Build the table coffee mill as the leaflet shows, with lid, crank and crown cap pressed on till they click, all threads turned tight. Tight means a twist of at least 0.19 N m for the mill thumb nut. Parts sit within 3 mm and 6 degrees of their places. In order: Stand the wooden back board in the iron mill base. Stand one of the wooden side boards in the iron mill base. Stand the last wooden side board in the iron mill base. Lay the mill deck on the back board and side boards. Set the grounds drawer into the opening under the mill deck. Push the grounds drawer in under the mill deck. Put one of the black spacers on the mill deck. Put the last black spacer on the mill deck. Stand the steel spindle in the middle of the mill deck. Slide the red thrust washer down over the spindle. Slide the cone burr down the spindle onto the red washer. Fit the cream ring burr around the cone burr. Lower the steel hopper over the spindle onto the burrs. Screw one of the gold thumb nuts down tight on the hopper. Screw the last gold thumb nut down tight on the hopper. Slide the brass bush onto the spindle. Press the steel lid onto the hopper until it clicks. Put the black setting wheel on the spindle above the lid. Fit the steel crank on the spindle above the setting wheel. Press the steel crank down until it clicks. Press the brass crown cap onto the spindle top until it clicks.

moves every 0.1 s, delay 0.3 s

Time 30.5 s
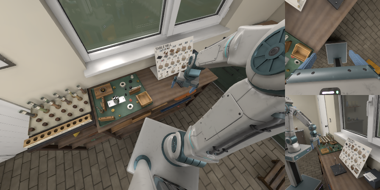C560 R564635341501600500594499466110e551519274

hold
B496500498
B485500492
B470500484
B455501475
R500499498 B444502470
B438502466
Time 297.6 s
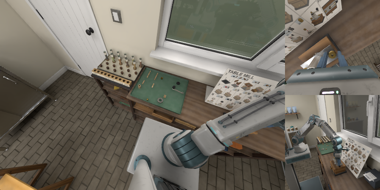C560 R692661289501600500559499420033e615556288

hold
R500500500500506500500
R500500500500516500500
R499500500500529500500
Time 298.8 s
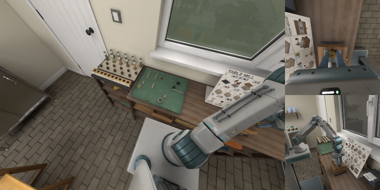C560 R692661289501600499461500408024e614559295

R499499500500555500500
R499499500500544500500
R499499500500523500500
hold
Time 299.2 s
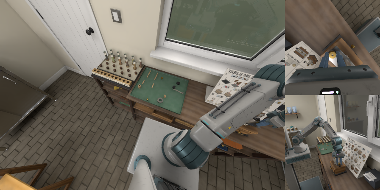C560 R692661289501600499409500460024e612563302

hold
R499499500500500500510
R499499500500500500508
hold
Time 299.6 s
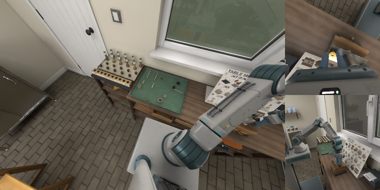C560 R692661289500600499401500489024e612566305

R500500499500499500500
R500500499500497500500
R500500500500489500500
R500500500500478500500
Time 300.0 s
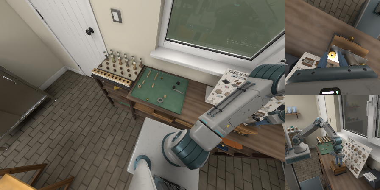C560 R691661289501600499401500489032e612565305

R500500500500464500500
R500500500500452500500
R501500500500447500500e503492488
R500500500499446500500
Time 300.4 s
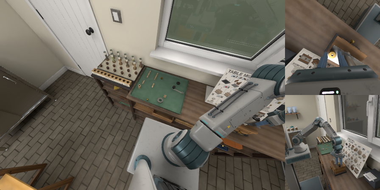C560 R691661289501600499405500469032e612564303

R500500500499445500500
R500499500500445500500
R500500500500446500500
R500500500500446500500
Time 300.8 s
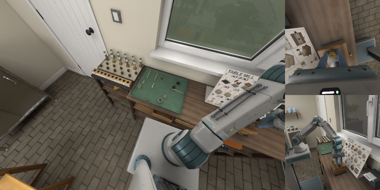C560 R692661289501600499450500413032e613561299

R499500501499445500500
R500499500500449500500
R500499500500466500500
hold
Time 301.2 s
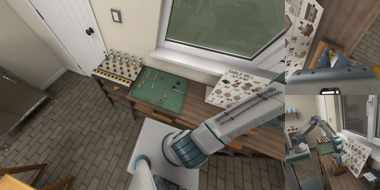C560 R692661289501600500524499403032e615558292

hold
hold
R500500500500500500467
hold
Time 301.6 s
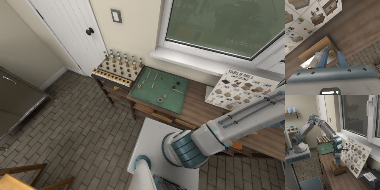C560 R692661289501600500560499420032e615556287

hold
hold
R500500500500506500500
R500501500500516500500
R500501500500530500500
